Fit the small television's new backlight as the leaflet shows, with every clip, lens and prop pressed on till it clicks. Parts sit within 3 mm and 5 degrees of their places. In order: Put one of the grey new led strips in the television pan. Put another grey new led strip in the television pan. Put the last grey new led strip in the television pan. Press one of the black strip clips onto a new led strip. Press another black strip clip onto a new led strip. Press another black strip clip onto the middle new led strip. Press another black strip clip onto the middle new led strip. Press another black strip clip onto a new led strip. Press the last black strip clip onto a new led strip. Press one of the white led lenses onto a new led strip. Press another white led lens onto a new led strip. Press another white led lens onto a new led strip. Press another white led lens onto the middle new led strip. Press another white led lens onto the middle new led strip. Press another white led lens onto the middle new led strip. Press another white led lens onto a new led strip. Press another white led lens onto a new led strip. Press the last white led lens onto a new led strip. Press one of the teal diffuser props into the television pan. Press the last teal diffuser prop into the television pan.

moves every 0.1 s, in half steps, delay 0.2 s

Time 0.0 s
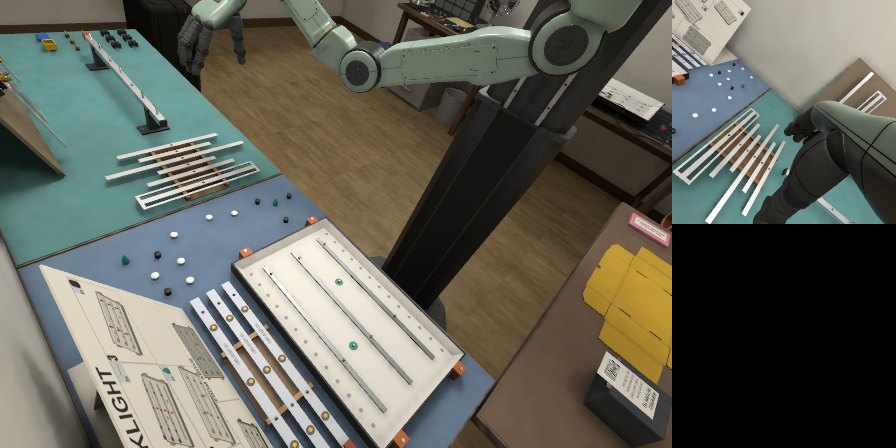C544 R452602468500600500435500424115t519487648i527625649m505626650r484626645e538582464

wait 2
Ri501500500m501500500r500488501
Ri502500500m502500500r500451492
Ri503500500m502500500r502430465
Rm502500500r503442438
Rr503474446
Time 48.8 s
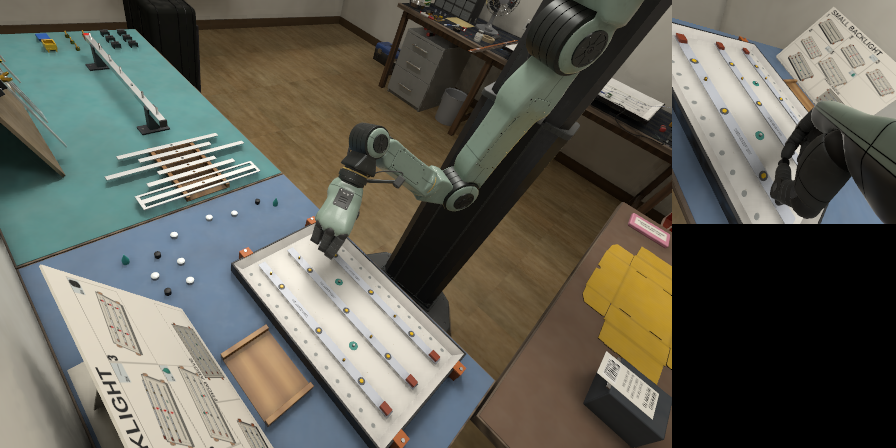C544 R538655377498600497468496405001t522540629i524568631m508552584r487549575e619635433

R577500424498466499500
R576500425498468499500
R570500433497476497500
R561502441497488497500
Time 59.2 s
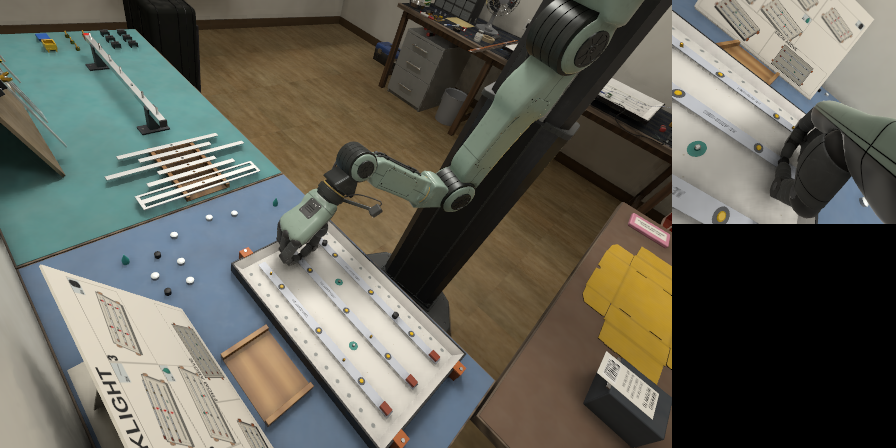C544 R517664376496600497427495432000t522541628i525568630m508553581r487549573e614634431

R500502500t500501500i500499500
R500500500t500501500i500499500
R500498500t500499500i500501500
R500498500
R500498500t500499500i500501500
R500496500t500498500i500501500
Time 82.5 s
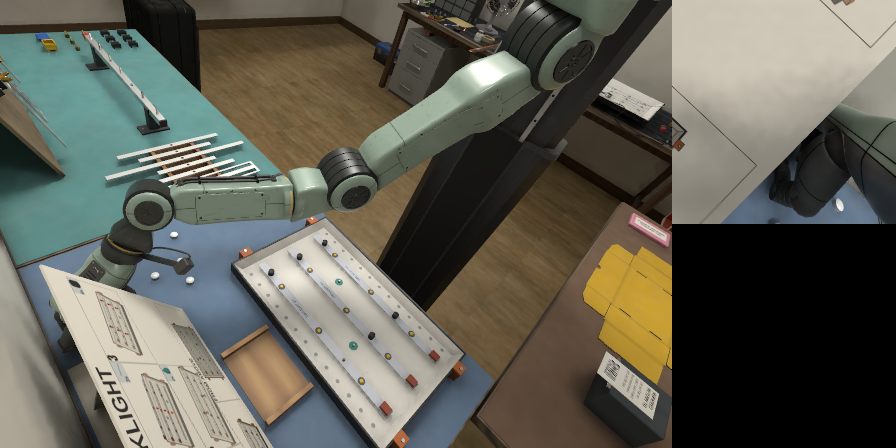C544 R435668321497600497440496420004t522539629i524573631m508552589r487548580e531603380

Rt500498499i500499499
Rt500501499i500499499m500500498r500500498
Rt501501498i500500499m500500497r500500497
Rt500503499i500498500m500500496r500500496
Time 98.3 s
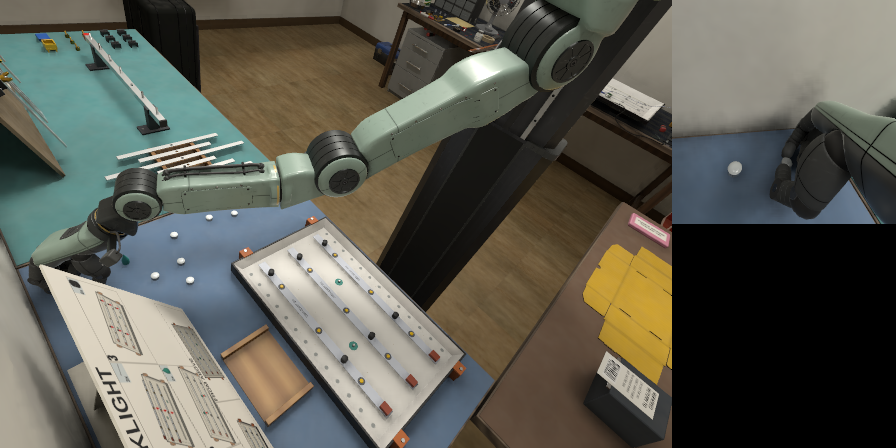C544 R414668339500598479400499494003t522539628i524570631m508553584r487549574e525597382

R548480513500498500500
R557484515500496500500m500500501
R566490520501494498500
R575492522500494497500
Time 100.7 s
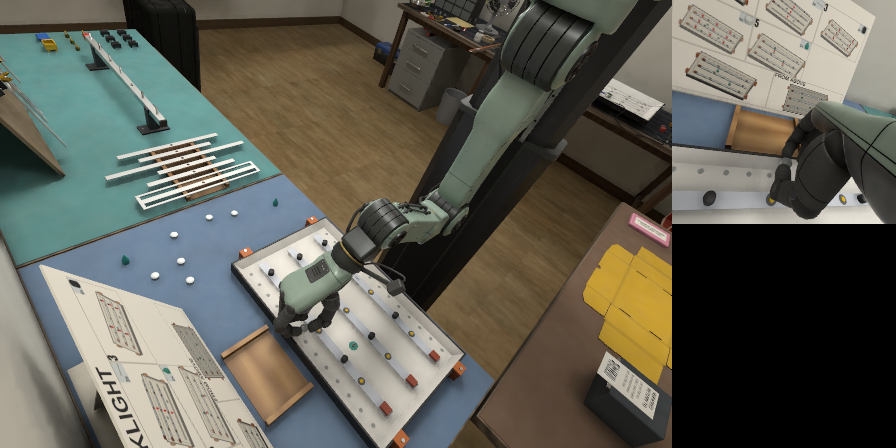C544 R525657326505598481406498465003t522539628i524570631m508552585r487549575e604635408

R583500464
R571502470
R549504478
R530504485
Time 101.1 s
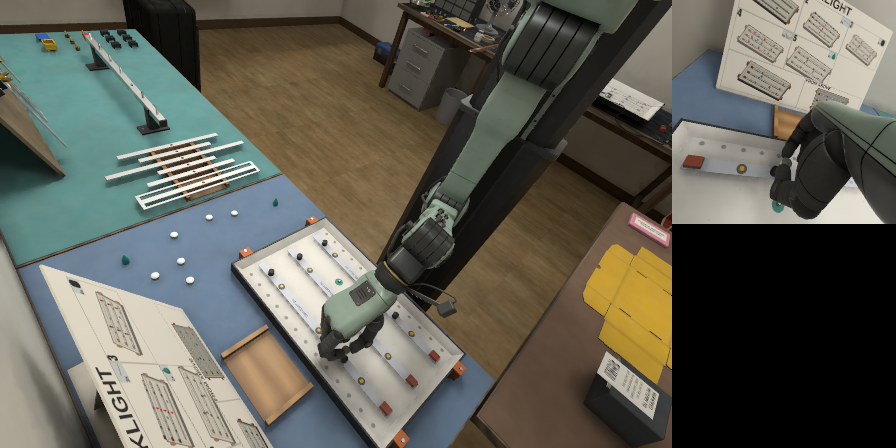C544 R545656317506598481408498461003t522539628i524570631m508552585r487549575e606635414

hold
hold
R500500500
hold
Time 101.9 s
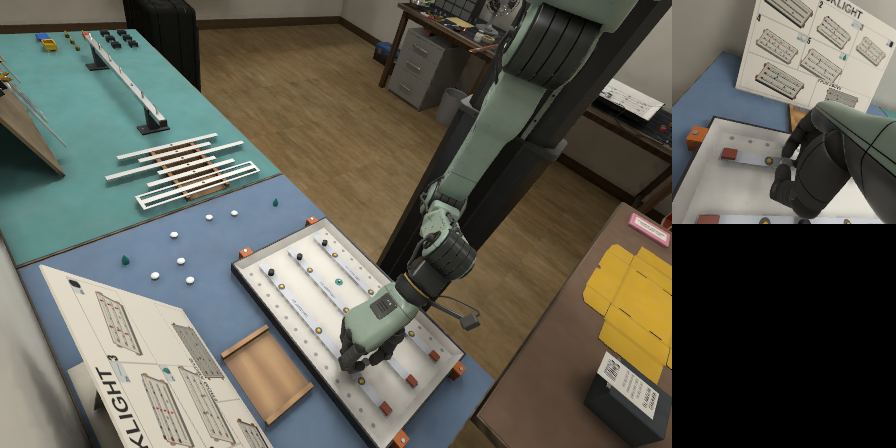C544 R553657313507598481408499461003t522539628i524570631m508552585r487549575e605635414

R500514477m500500499
R500516484
R501518493
R501518498
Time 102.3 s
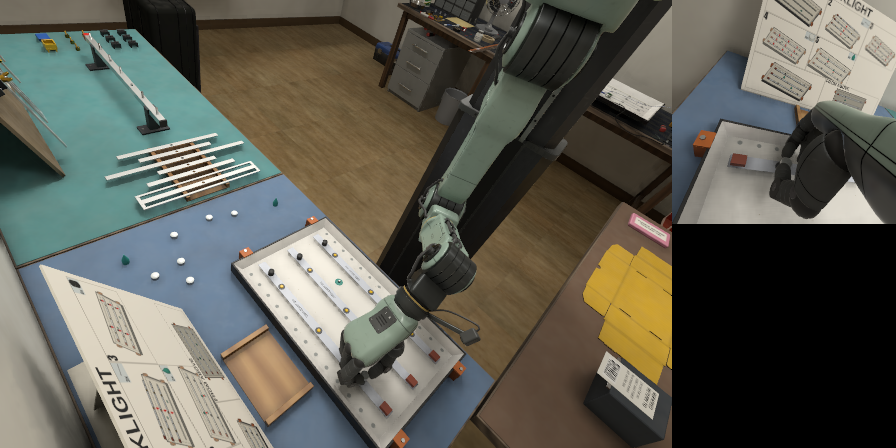C544 R553660308507598481408499461002t523540628i524570631m508553584r487549575e604635411

R500514500
R500510500
R500508500
hold
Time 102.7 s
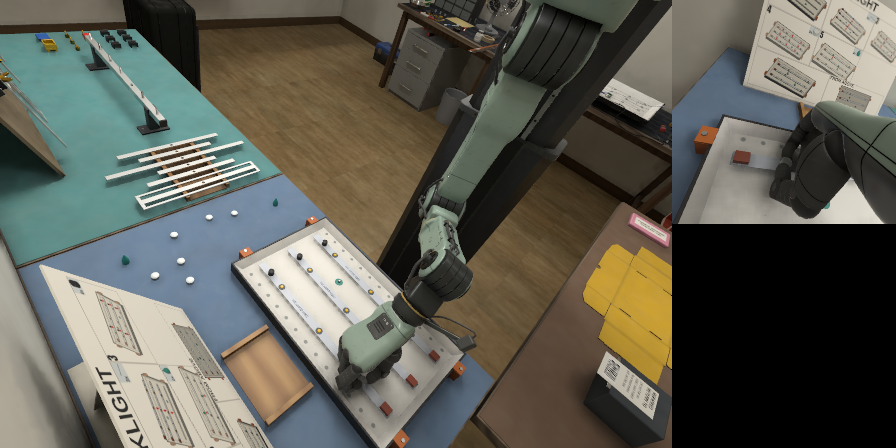C544 R553664308507598481408499461002t523540628i524570631m508553584r487549574e604635412

hold
R500502500t500501500
R500500500t500501500i500499500
Rt500499500i500501500
R500498500
R500496500t500499500i500501500
Rt500498500i500501500
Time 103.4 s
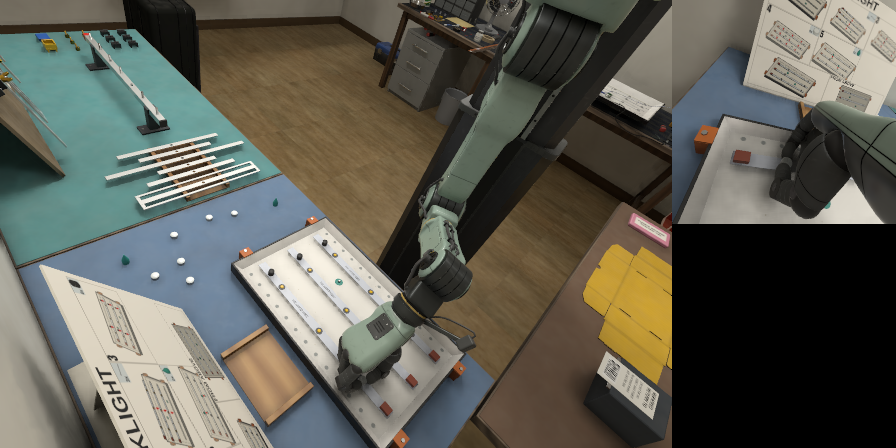C544 R553664308507598481408499461003t523540628i524570631m508553584r487549574e604635412

R500496500t500496500i499504500
R500494500t500495500i499507499m500500502r500500502
R500482500t500497501i499506500m500500503r500499504
R500472500t500499501r500499504
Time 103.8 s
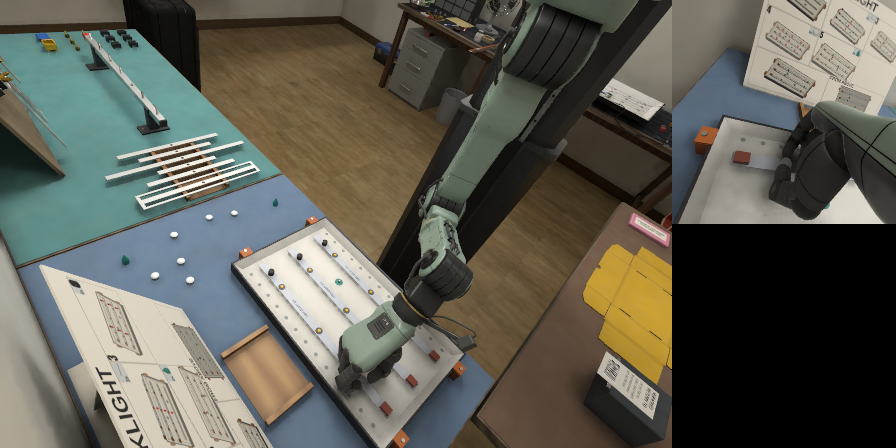C544 R553663308507598481408499461006t523537628i524572631m508553584r487549574e604635412

R500468500m500500504
R500470500r500500501
R500480500r500500501
hold
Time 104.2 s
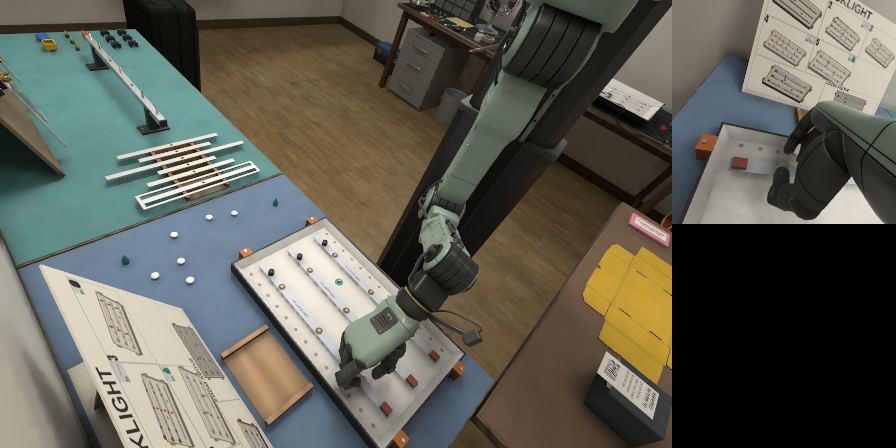C544 R553658308507598480408499461012t522534629i523578631m508552587r487548579e603635410

hold
hold
B504500500
B514500500
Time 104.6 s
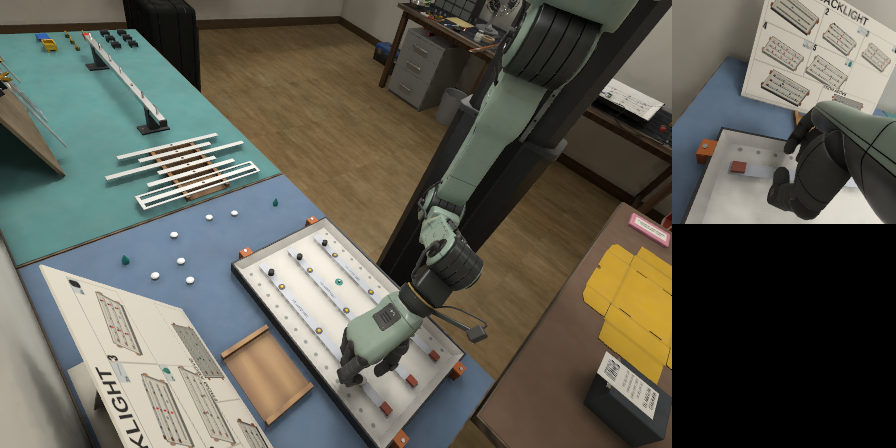C544 R553656308507598481408499461012t522534629i523578631m508552589r487548579e603635409

B524500500
B526500500
B518500501
R502498501
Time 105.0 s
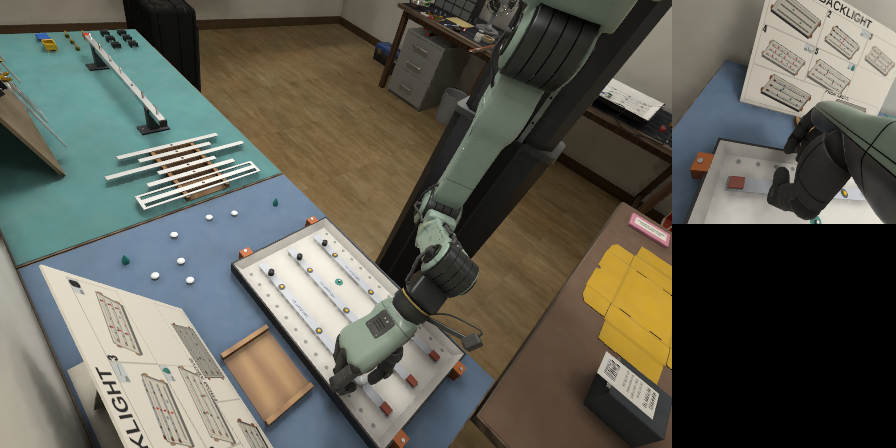C544 R548655303507598480408499461012t522534629i523578631m508552589r487548579e599635405

hold
hold
hold
hold
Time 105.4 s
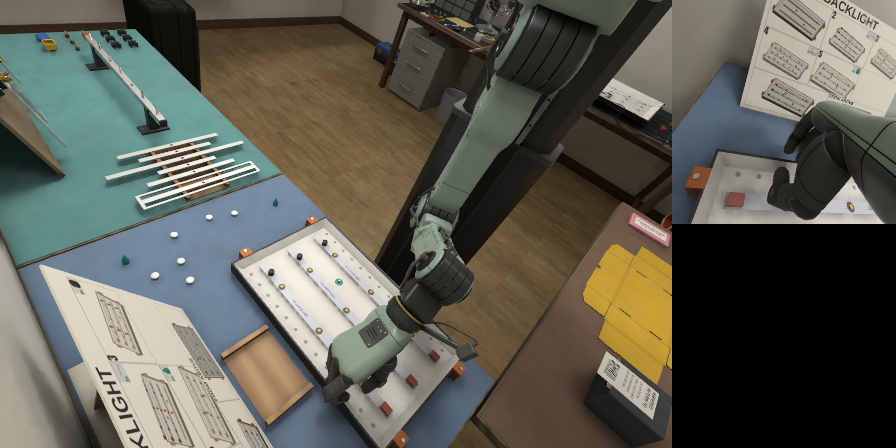C544 R547655300507598480408499461012t522534629i523578631m508552589r487548579e596635401

hold
hold
hold
hold
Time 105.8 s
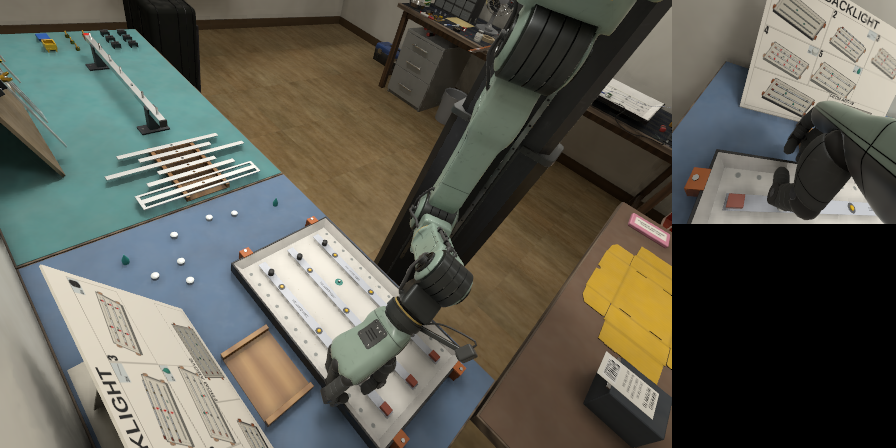C544 R546656300507598481408499461012t522534629i523578631m508552589r487548579e596635401

hold
R488500508
R472500519
R452500531502496501500
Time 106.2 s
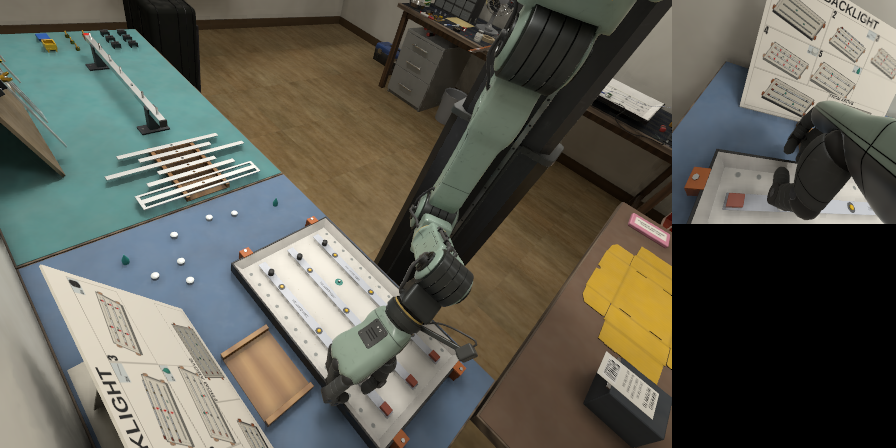C544 R546656300507598481408499461012t522534629i523578631m508552589r487548579e596635401

R433502541502492504500
R423502548503488505500
R419500553504482508500
R416500553505480509500
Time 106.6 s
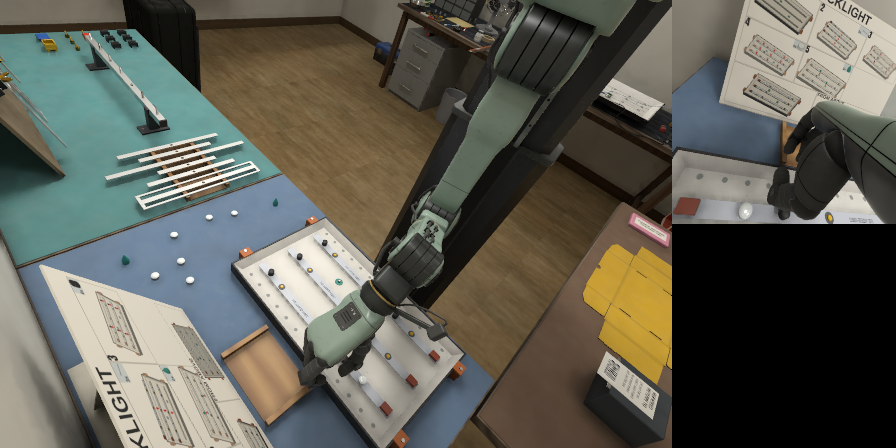C544 R534656308507598482410498456012t522534629i523578631m508552589r487548579e597635402

R416502553507480511500
R414502552507478511500
R412502555507478511500
R409502558507478511500
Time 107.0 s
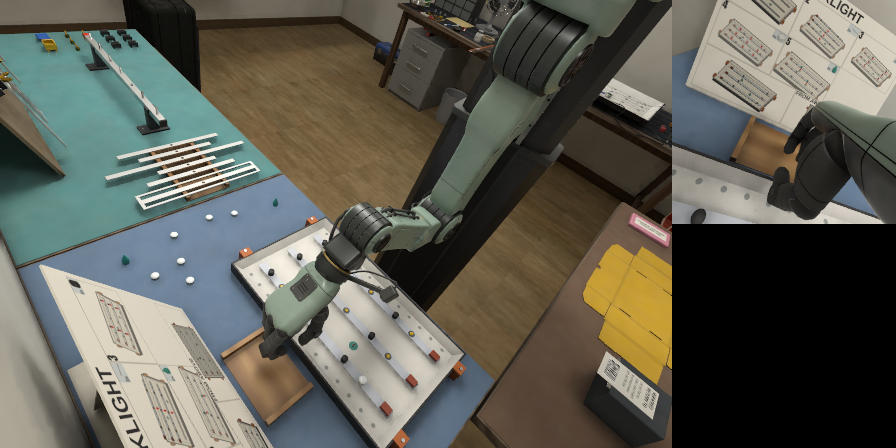C544 R515656320503599487418495442012t522534629i523578631m508552589r487548579e597635400

R409502558507478511500
R409502558507476511500
R409502558508476509500
R408502557510478510500
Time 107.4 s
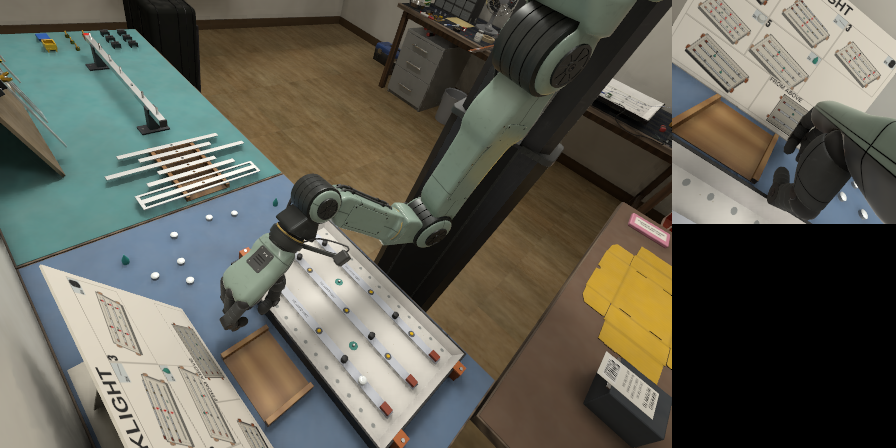C544 R495657333498600491430492429012t522534629i523578631m508552589r487548579e588635395

R406502553508478512500
R402500544507478511500
R398500533507478511500
R395500518508476509500
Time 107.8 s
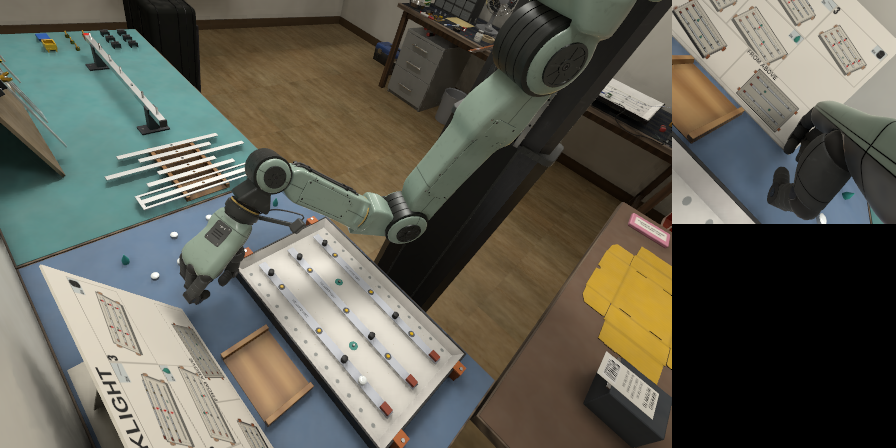C544 R474657345492600496445492417012t522534629i523578631m508552589r487548579e572633392

R394500504508476509500
R398500487507478511500
R405500472505480509500
R412498462505480509500
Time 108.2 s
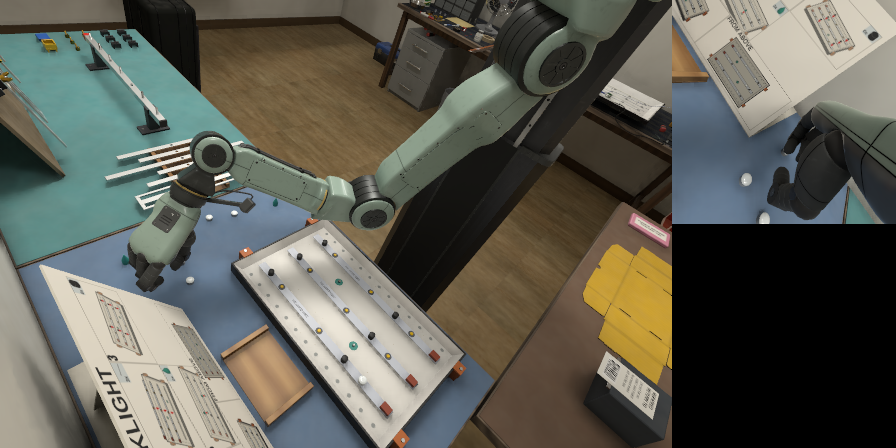C544 R450658348486599499462494408012t522534629i523578631m508552589r487548579e550625391

R422498457505484509500
R430500453504486508500
R442504445502490507500
R455508435
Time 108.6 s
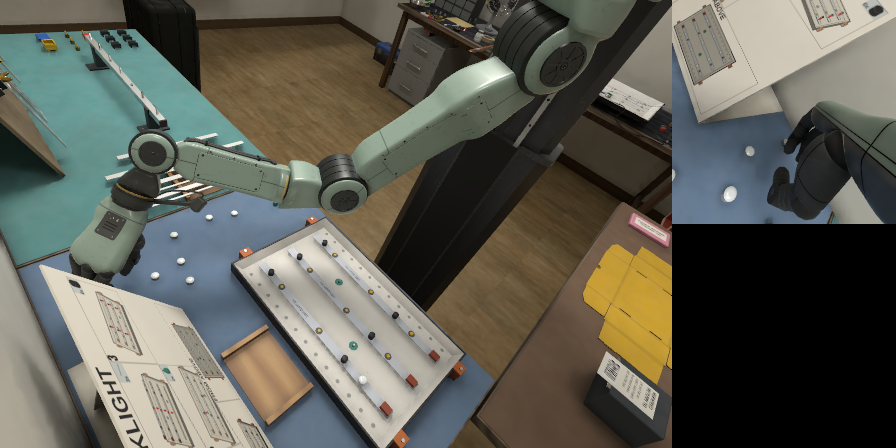C544 R431658340481598501476496403012t522534629i523578631m508552589r487548579e531612387

R477514443
R494516459
R502514478
hold
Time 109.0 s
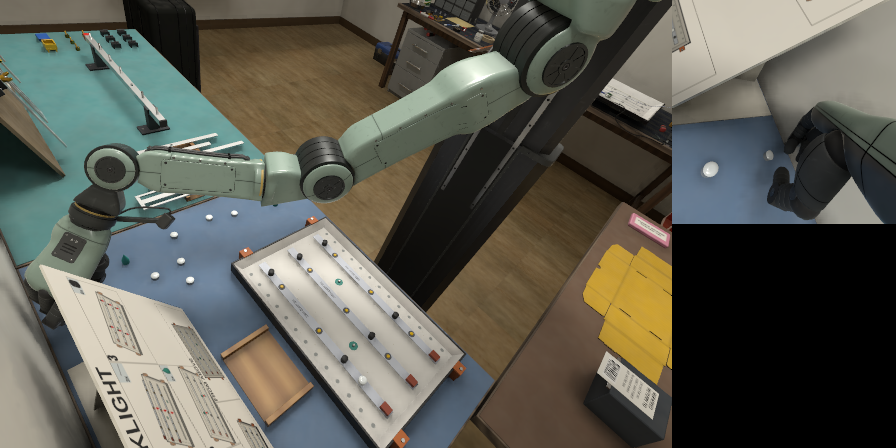C544 R423660329479598501479496402012t522534629i523578631m508552589r487548580e520600380

hold
R503510493
R506522487
R504528488
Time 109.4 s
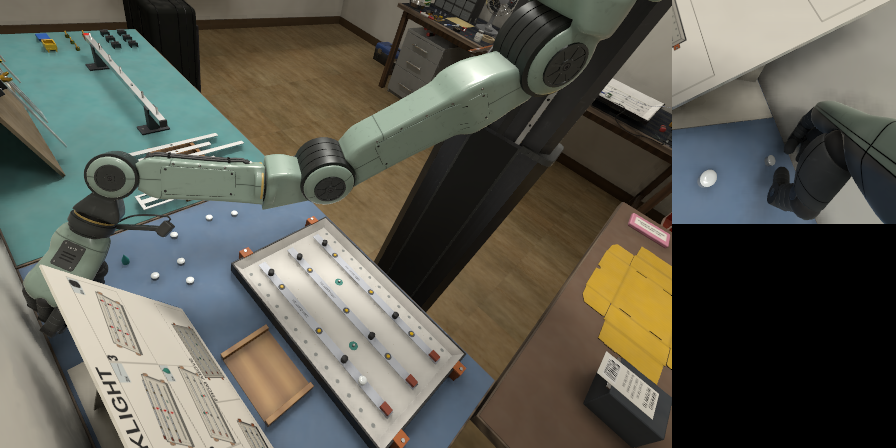C544 R423661327478598500479496402012t522534629i523578631m508552589r487548580e520600379

R501526493t500502500i500498500
R500520497t500505500i501495500
R500514500i501495500
Ri501495500
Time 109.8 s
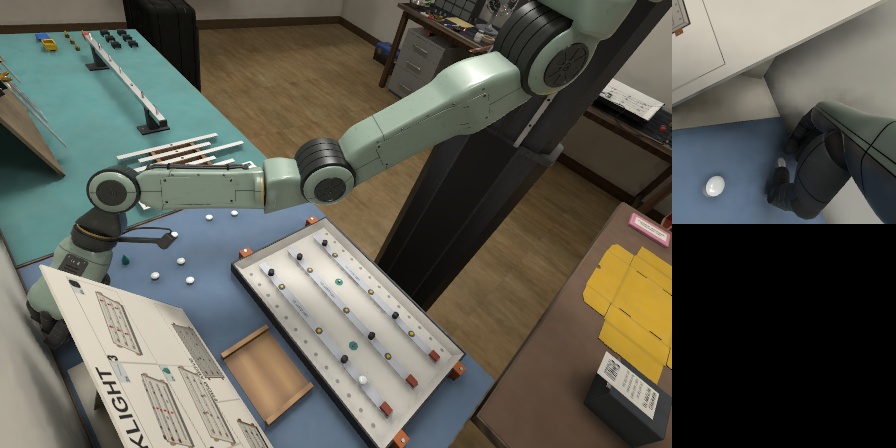C544 R423667325479598500479496402011t523535629i523578631m508552589r487548580e519599378

R503504500i501495500
Ri500495500
Rt500502500i500495500
Rt500499499i500499499
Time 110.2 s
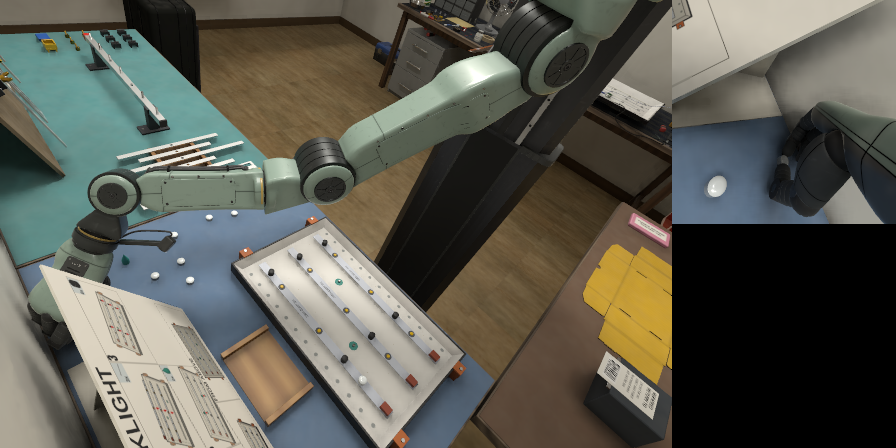C544 R423668325478598500479496402004t522539629i524572631m508552589r487548580e519599377

Rt500500499i500499499m500500498r500500498
Rt500502499i500497499m500500497r500500497
Rm500500496r500500497
R500500503m500500497r500501497
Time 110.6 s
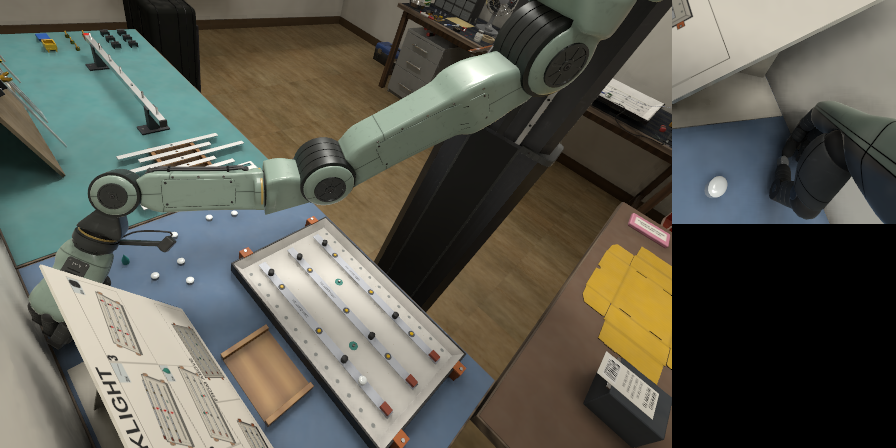C544 R423668325478598500479496402004t522539628i524571630m508552588r487548578e519599377

R500490503t500501500i500498500
R503476503
R514468514500504500500
R527468527500508500500
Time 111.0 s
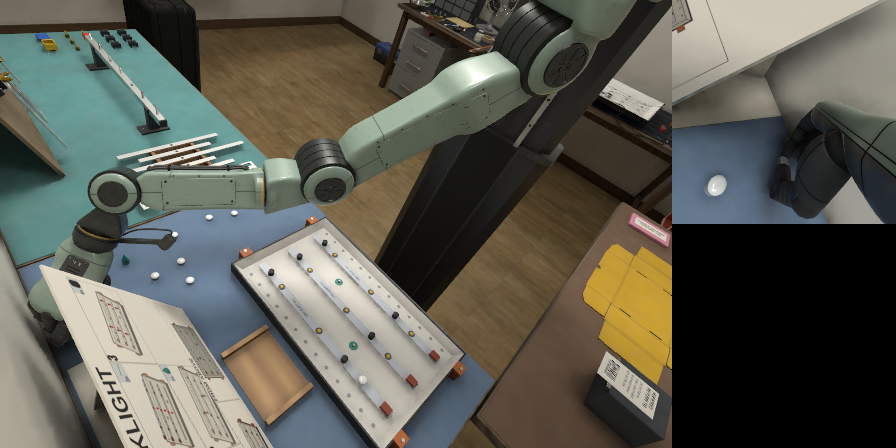C544 R424666325479598500479496402003t522539629i524570631m508552585r487549575e520599378

R535472533500510500500r500500501
R538478539500516500500
R544486544500522497500m500500501
R551492549500524497500
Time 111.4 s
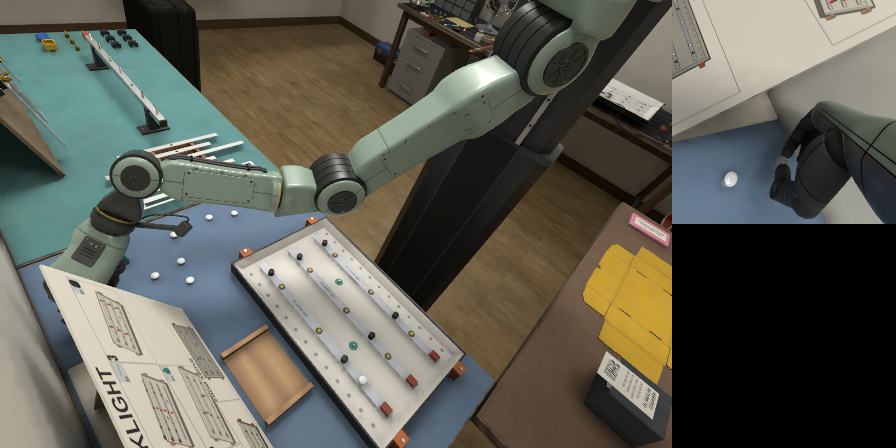C544 R429659331478597502473495404003t522539629i524570631m508552585r487549575e527608381

R557494557500528500500
R565496563501532498500
R573498562501534498500
R583498559501536498500
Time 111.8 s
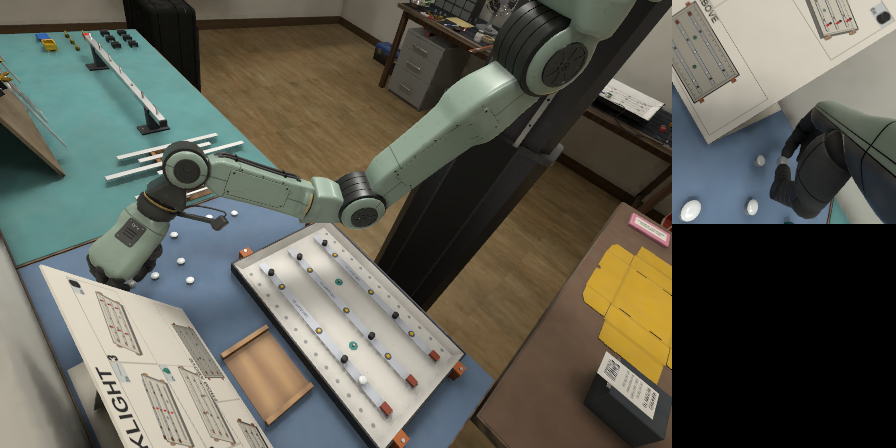C544 R441657343479598505454495411003t522539629i524570631m508552585r487549576e542620386

R593498547501538498500
R599498534501538498500
R603500516501536498500
R604500499501536498500
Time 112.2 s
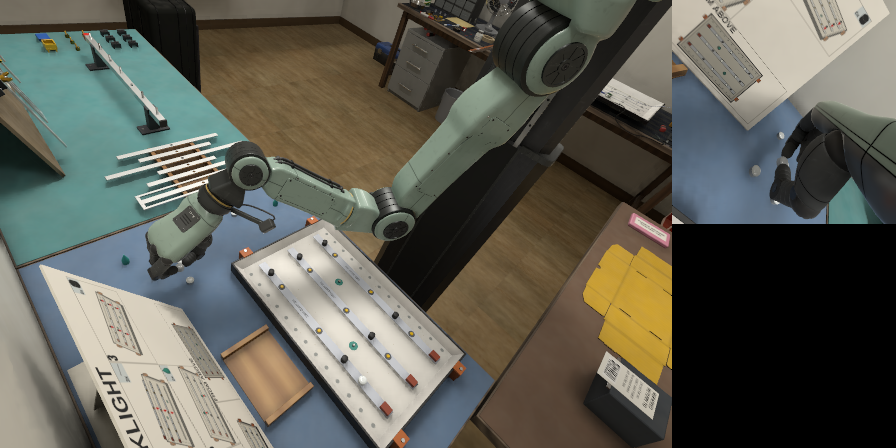C544 R460657354481598510431495427003t522539629i524570631m508552585r487549576e564630391

R601500484501538498500
R599500472501538498500
R596498467501534498500
R590498465501532498500
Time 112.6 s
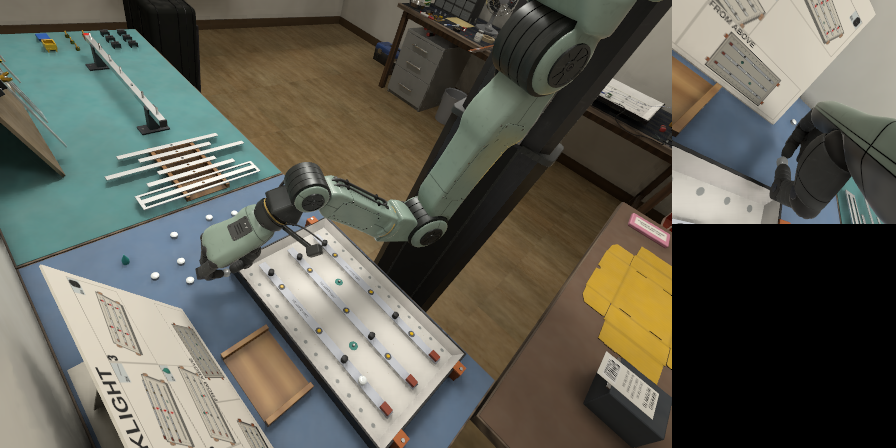C544 R483656353485598515414494450003t522539629i524570631m508552585r487549576e586635394

R585500465501532498500
R585502465500532497500
R586500464500532497500
R586500464501530498500
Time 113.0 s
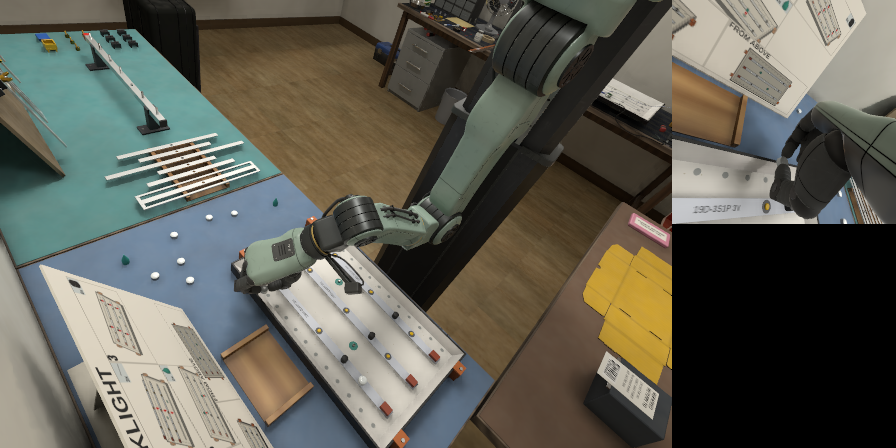C544 R503656346489598519404494473003t522539629i524570631m508552585r487549576e596635399

R585500465501528498500
R582502466500518497500
R576502466
R559504475
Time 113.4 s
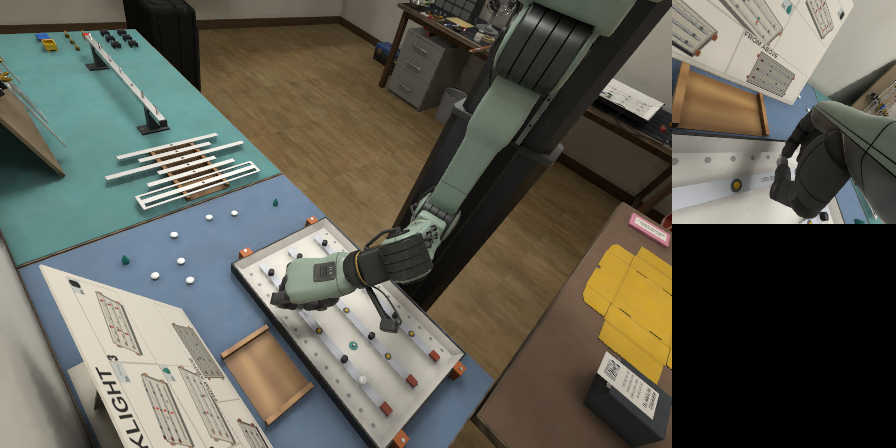C544 R521655339493598520400494494003t522539629i524570631m508552585r487549576e597635401

R538504485
R519504492
hold
hold
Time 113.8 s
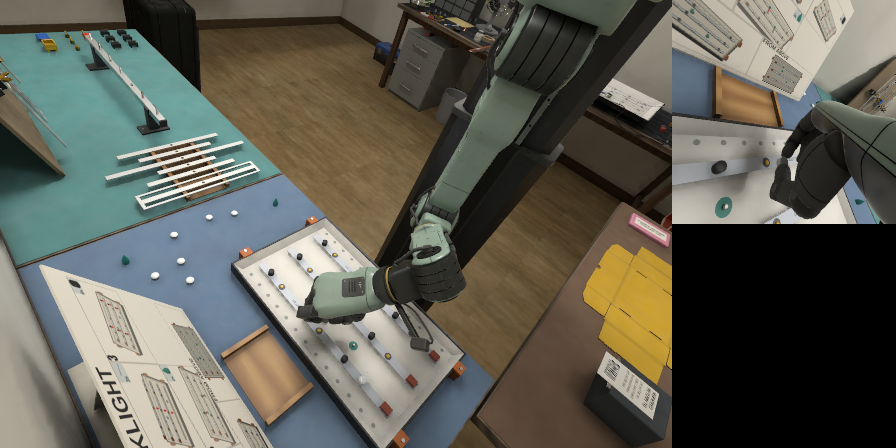C544 R533656334493598520400494495003t522539629i524570631m508552585r487549576e596635401

hold
R494510495
R489520491m500500499
R489522494t501503499i501497499r500500499
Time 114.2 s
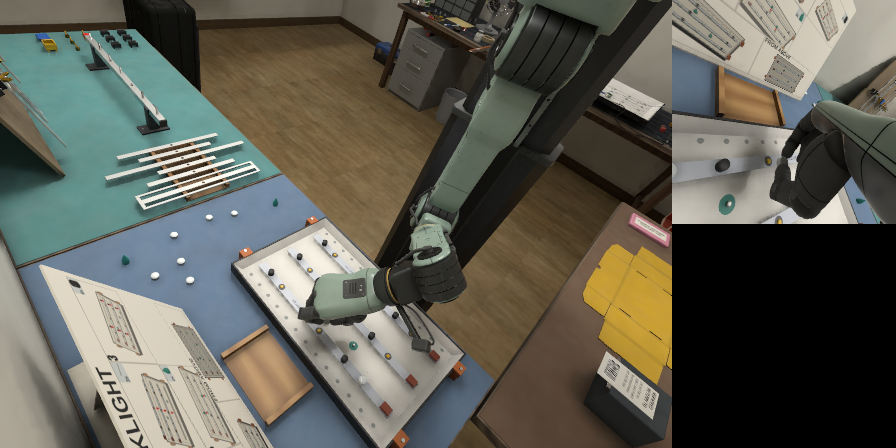C544 R533657334494598520400495495003t522539629i524570631m508552585r487549576e596635401

R495522496
R498520499m500500499
R500516500
R500512500
